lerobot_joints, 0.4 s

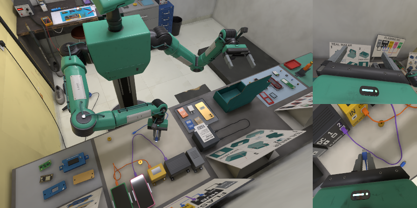R joints 84 3 -106 99 58 -91 125, 529 62 906, 42 -20 -89, -42 -91 1, 15. L joints 3 46 53 129 -102 73 -1, 465 521 1275, 97 -21 -13, -20 -98 7, 110. Torso joints 676. Base. Camera 892 -94 1816, -53 22 -82, 35 94 2
{"right_j1.pos": 83.9, "right_j2.pos": 3.5, "right_j3.pos": -105.6, "right_j4.pos": 99.4, "right_j5.pos": 58.2, "right_j6.pos": -91.2, "right_j7.pos": 125.3, "right_grip.pos": 13, "left_j1.pos": 3.3, "left_j2.pos": 45.8, "left_j3.pos": 53.2, "left_j4.pos": 128.6, "left_j5.pos": -102.0, "left_j6.pos": 73.0, "left_j7.pos": -0.6, "left_grip.pos": 100, "t1.pos": 676.4, "forward.pos": 0.0, "left.pos": 0.0, "turn_left.pos": 0.0}

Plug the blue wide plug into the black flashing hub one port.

{"right_j1.pos": 83.9, "right_j2.pos": 3.1, "right_j3.pos": -105.8, "right_j4.pos": 94.9, "right_j5.pos": 54.9, "right_j6.pos": -81.6, "right_j7.pos": 107.1, "right_grip.pos": 0, "left_j1.pos": 3.4, "left_j2.pos": 45.9, "left_j3.pos": 53.2, "left_j4.pos": 128.5, "left_j5.pos": -102.0, "left_j6.pos": 73.0, "left_j7.pos": -0.5, "left_grip.pos": 100, "t1.pos": 675.5, "forward.pos": 0.0, "left.pos": 0.0, "turn_left.pos": 0.0}
